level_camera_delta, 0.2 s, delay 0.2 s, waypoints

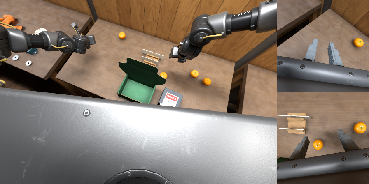R 229 606 440, 5 91 42, 99 -1 -12, 75. L -320 634 608, -12 60 79, 99 -1 16, 28. Base. Head 7 70. Camera 790, 0 94 35, 100 0 0

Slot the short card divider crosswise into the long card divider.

R504500500500500500500 L505500501500500500500 B500500397
